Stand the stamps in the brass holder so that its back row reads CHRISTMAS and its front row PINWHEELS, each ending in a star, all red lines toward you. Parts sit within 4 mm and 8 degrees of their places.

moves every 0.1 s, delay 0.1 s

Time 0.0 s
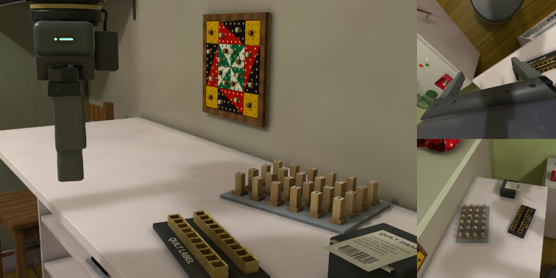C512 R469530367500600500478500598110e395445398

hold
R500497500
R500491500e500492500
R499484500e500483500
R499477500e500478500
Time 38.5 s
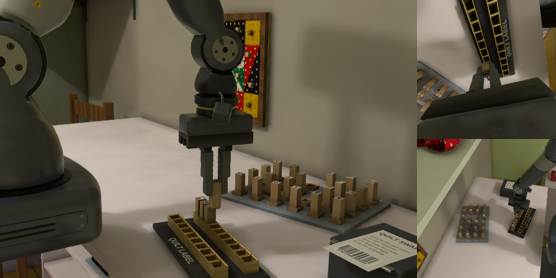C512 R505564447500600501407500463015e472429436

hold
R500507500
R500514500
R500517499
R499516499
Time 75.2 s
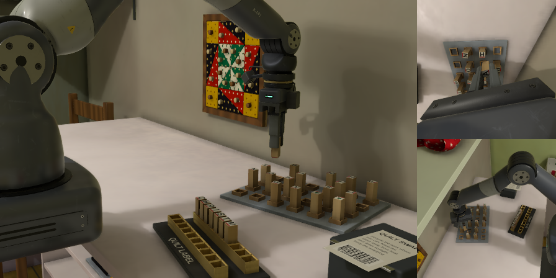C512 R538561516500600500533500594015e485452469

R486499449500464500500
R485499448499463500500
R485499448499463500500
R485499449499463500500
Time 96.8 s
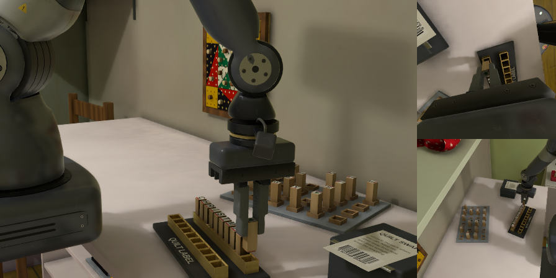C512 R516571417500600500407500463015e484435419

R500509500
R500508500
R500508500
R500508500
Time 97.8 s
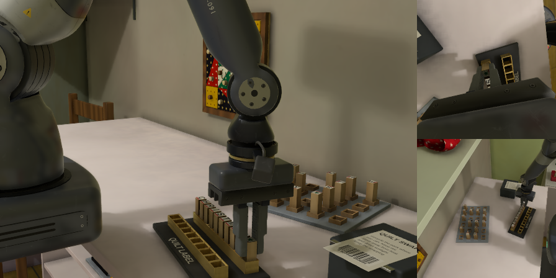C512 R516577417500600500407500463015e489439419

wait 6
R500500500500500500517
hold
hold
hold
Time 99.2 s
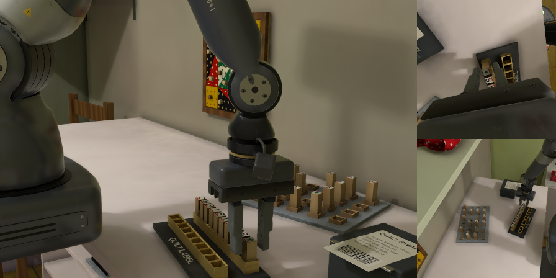C512 R516573417500600500407500463032e487437419

R503479509500505500500
R506484519500510500500
R509493530500515500500
R514498541500519500500
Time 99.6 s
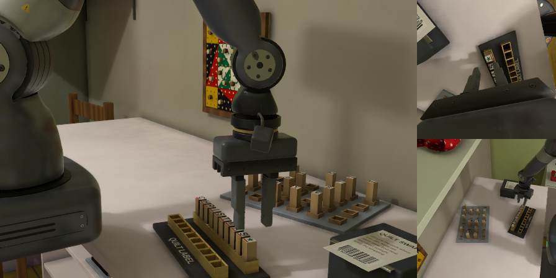C512 R519568425500600500403500476032e482434424

R517500550500523500500
R519500556501525500500
R519500558501525500500
R519500559500526500500
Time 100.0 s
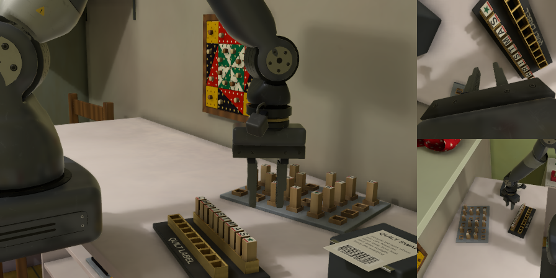C512 R527568449500600500401500512032e485437438

R519500559500526500500
R520500559501526500500
R519500557501525500500
R519500557501526500500
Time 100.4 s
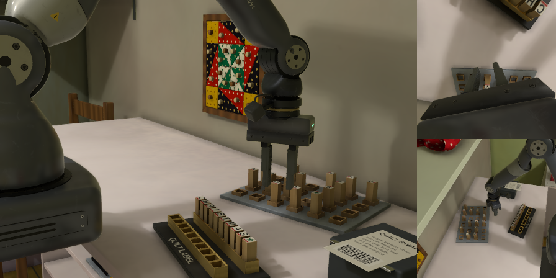C512 R537568477499600500414500552032e488444451

R518499554501525499500
R515499545500522499500
R511500535500518500500
R507500522501512500500
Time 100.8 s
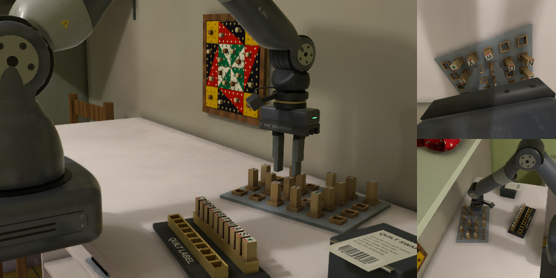C512 R543568495499600499434500575032e490452461

R504499513501507500500
R502499505
hold
R500499499
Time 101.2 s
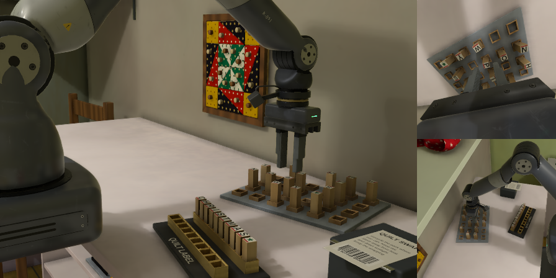C512 R543568498499600500437500578032e491453463

hold
R499500499
R500507499500499500500
R500514499
R500518499500499500500
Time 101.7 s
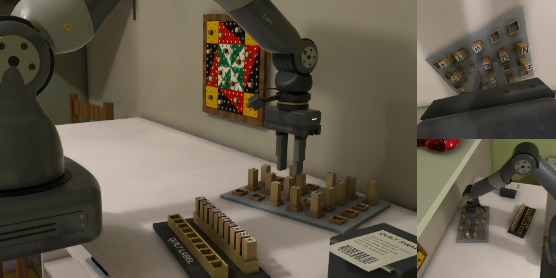C512 R544571498499600500436500577032e492455464

R499518499
R499513499
R499508500501500499468
R500503500
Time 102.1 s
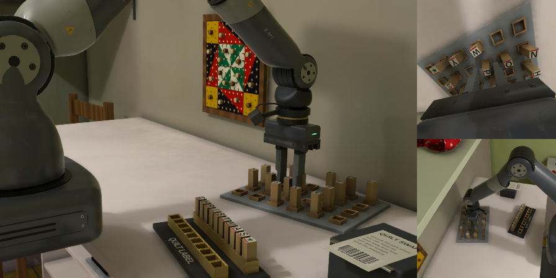C512 R544578498500600500436500577031e494459465

R500501499500500500500
hold
R499499499
hold
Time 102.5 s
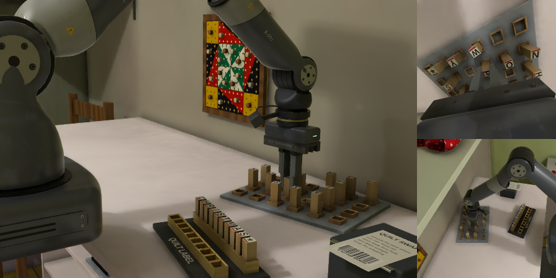C512 R544578498500600500436500577015e494459465

R499499499500498500500
R499499499500492500500
R500497499500487500500
R500492499500490500500
R500486499
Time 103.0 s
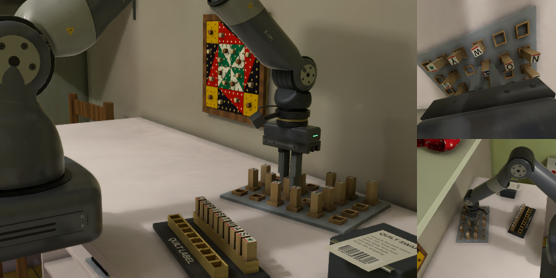C512 R544577498499600500426500568015e494458465

R499477499
R498471499500501500500
R496471497500504500500
R493475494500508500500
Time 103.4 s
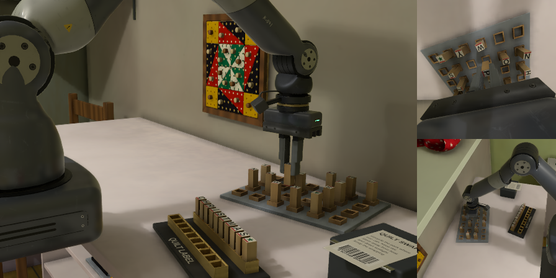C512 R543566497500600500427500569015e490452462

R487484490500515500500
R481491486500522500500
R474497481500528500500
R469499477500532500500
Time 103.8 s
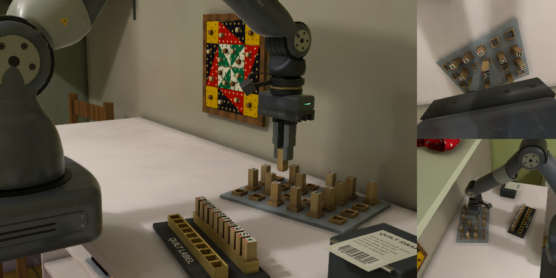C512 R537561493500600500446500584015e484444458

R465499474500534500500
R465499474500534500500
R465499474500534500500
R465499474500535501500
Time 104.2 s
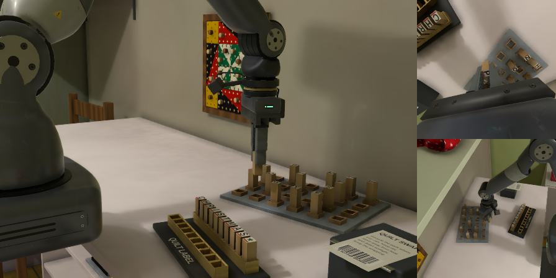C512 R522562482500600500494500600015e477436453

R465500475500535501500
R464501474500535500500
R464502474500534500500
R465502474500535501500
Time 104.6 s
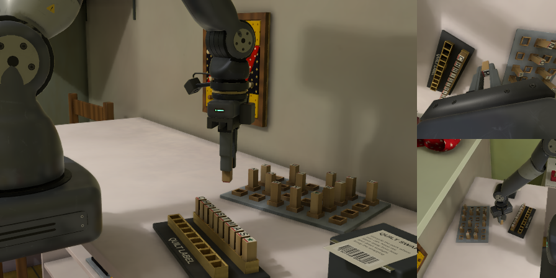C512 R507562472500600500545500589015e470430447

R466503475500535501500
R468503477500533500500
R473503481500529500500
R479503485500524500500
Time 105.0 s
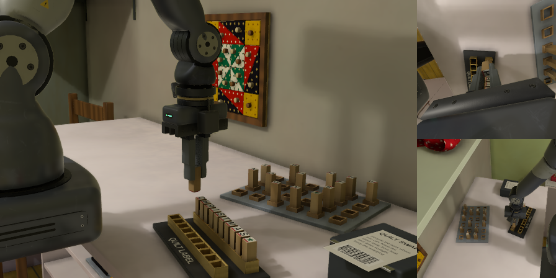C512 R491564461500600501585500553015e464427443

R486502490500516500500
R493501494500509500500
R497500497
R499500498
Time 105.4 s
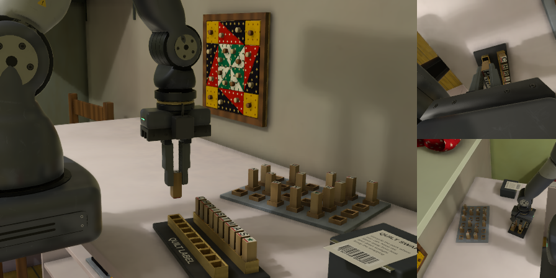C512 R487564458500600501593500537015e463426443

R500500499500500500500
hold
R500501500
R500507499
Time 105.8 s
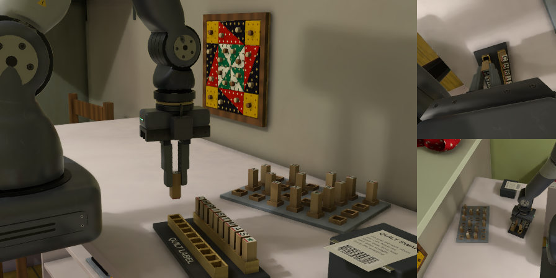C512 R487564458500600501593500537015e464426443

R500513498
R500516498
R500517499
R500513500
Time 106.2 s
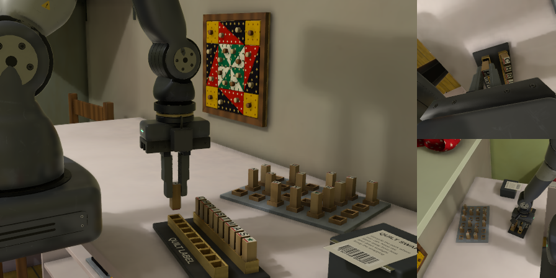C512 R488572457500600501593500537015e470430447

R500509500
R499508499
R499509499
R499508500
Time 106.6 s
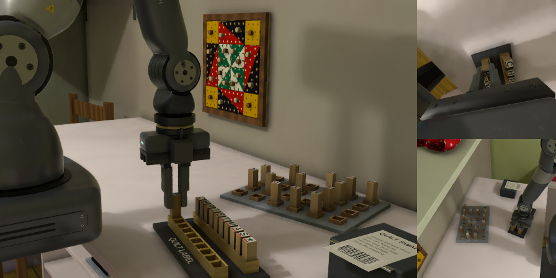C512 R487575457500600501593500537015e475433449

R500506500
R500503500
hold
hold
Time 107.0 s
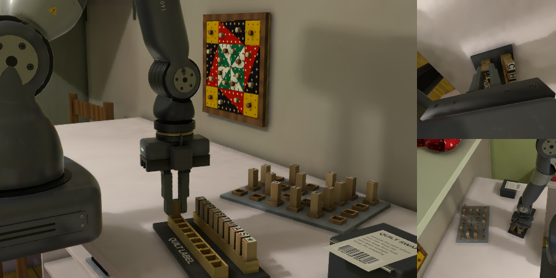C512 R487577457500600501593500537015e476435450

R500500499500500500517
hold
hold
hold
R500498500
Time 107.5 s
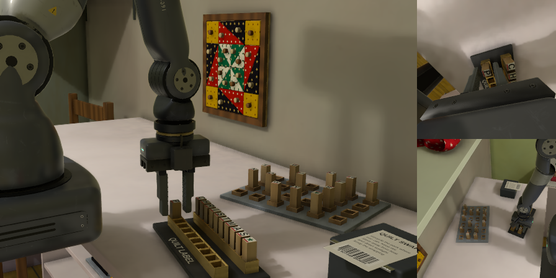C512 R487577457500600500593500537032e476435450

R500493500
R500487500
R502481501500497500500
R506480504500493500500
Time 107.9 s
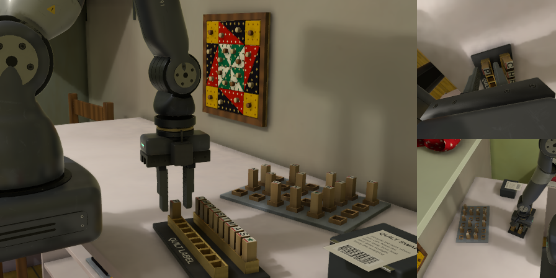C512 R488572458500600500592500539032e471431447

R513486510500486500500
R520493516500479500500
R528498522500472500500
R534500526500467500500
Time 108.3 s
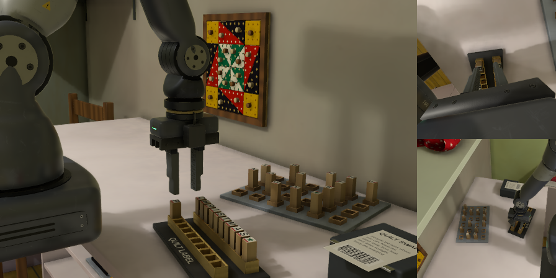C512 R494568463500600500580500559032e470431448

R538500528500465500500
R541500530500464500500
R541500531500463500500
R540500530500464500500
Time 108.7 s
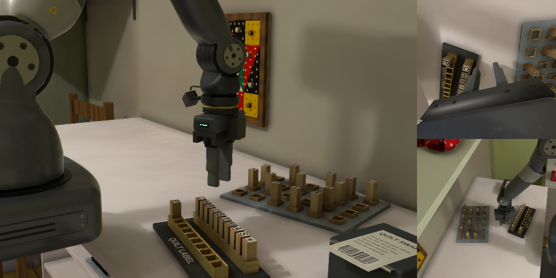C512 R511568475499600500540500592032e477437454

R540499531501463500500
R540500531501464499500
R541500531500463499500
R539500530500463500500
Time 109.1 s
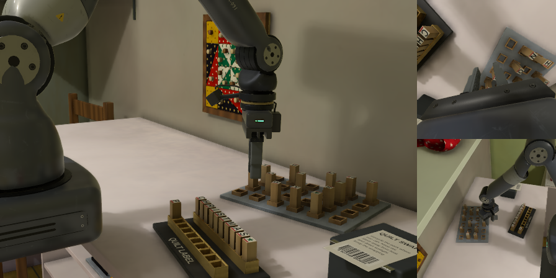C512 R529568489500600500486500599032e485446460

R539500530501463500500
R536500527501466499500
R530500523500470499500
R523500518500475500500
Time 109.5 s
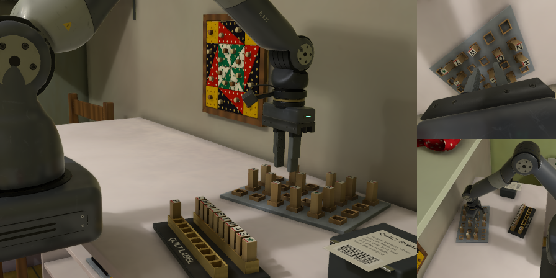C512 R546568503499600500434500575032e492457466

R516500511501483500500
R509499506501490499500
R504499502500495499500
hold
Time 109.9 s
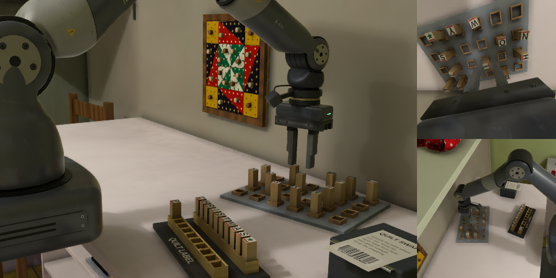C512 R551568506500600500422500563032e494461467

hold
hold
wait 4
R499505498
R499512498500499500500
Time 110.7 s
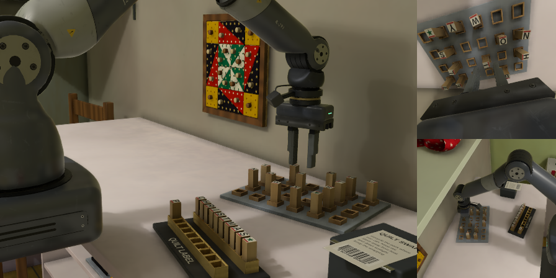C512 R551569506500600500422500562032e495461467

R499517499
R499517500
R499514499
R500509499500500500468
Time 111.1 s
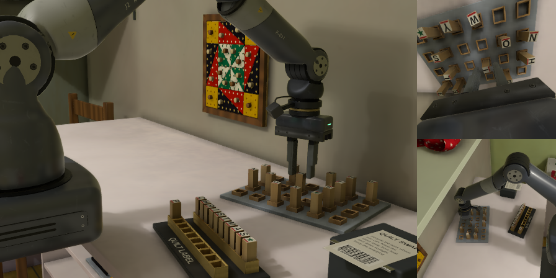C512 R551576506500600500421500562032e496465469

R500504499
hold
hold
hold
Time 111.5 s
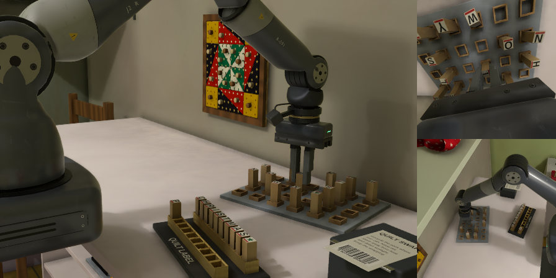C512 R551578506500600500421500562015e497466469

hold
R500499499501501500500
R500499499501504500500
R499498499500507500500
R499493499500505500500
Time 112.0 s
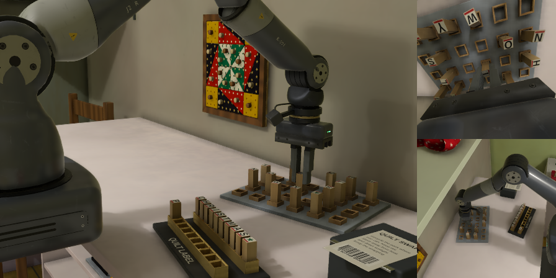C512 R551578506500600501424499565015e497466469

R499486499500502500500
R500478499
R499473499
R496471496500498500500
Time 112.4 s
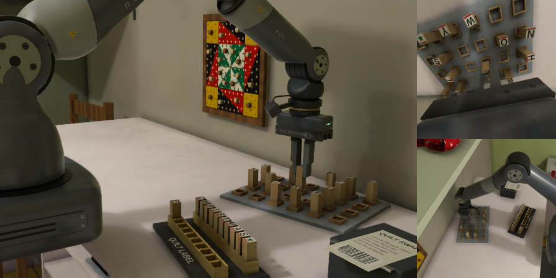C512 R551571506500600500426500567015e495461467

R491474492500495500500
R484482486500491500500
R476491479500487500500
R467497471500483500500
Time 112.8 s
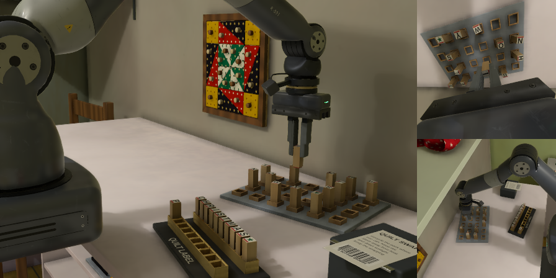C512 R546562502500600500420500560015e489451463

R461498465500480500500
R457499462500478500500
R455499460499478500500
R455500460499478501500
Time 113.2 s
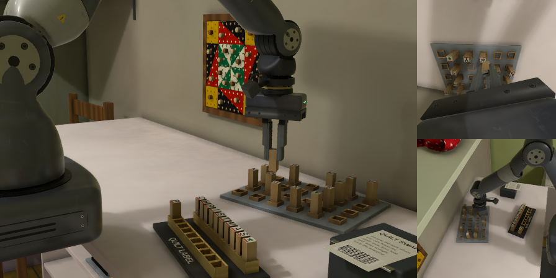C512 R529561487500600501405500533015e480439455

R455500460500478501500
R454501459500478500500
R454502459500478500500
R456503461500478500500
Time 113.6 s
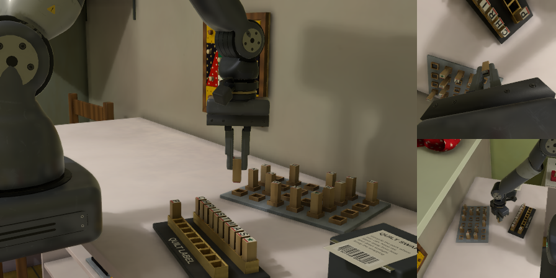C512 R507562468500600501400500496015e471430446

R459504464500479501500
R465504469499481501500
R472503476499484500500
R481502483500489500500
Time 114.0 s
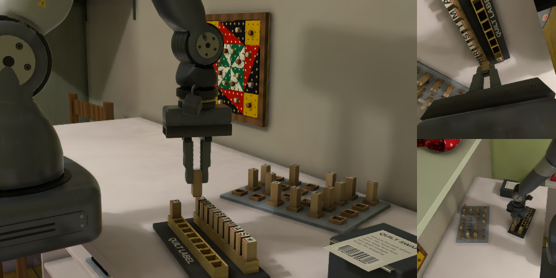C512 R493564456500600501404500471015e465426441

R489501490500494500500
R495500495
hold
hold
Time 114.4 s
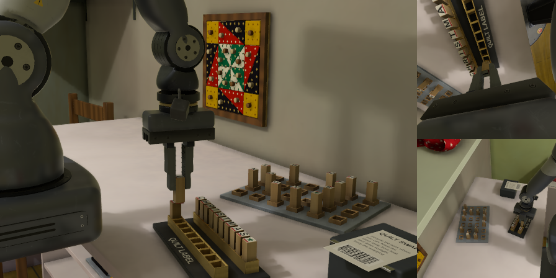C512 R489564452500600500407500463015e464426439

hold
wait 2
R501501500
hold
hold
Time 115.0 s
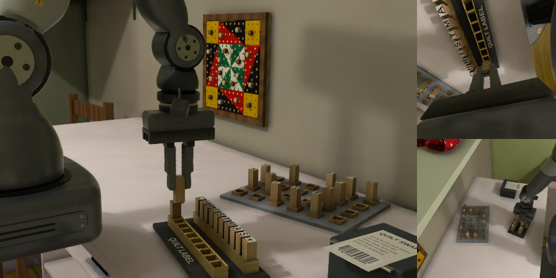C512 R490564452500600500407500463015e465426440

hold
R499506500
R499513501
R500517500
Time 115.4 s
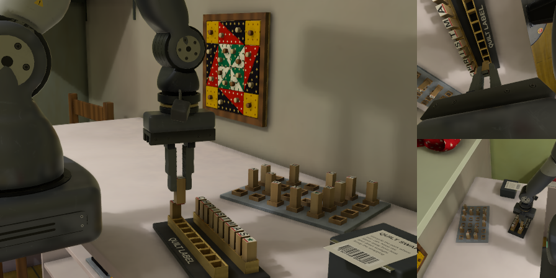C512 R489567452500600500407500463015e468428441

R500517500
R500513500
R500510500
R500508499
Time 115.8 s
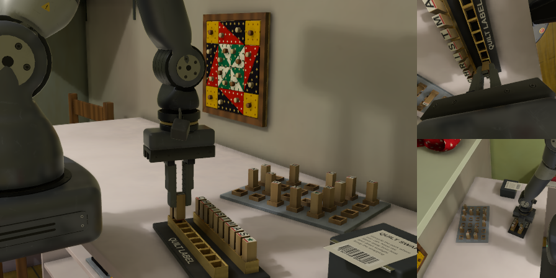C512 R490573453500600500407500463015e474432445

R500508499
R500508499
R500507500
hold
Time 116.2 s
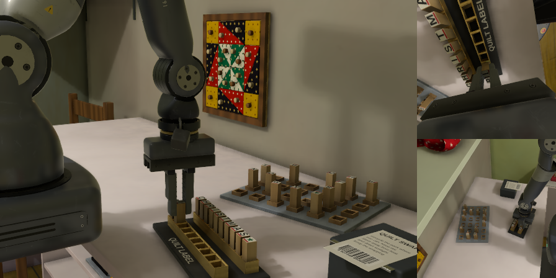C512 R490576452500600500407500463015e478435447

R500501500
hold
hold
R500500499500499500517
hold
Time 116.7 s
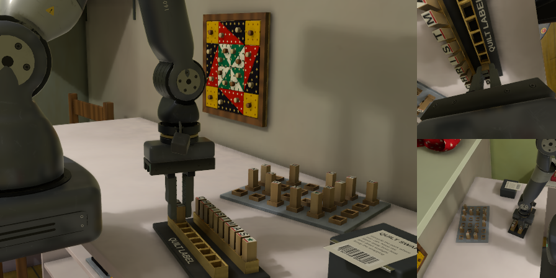C512 R490577452500600500407500463015e478435447

hold
hold
hold
hold
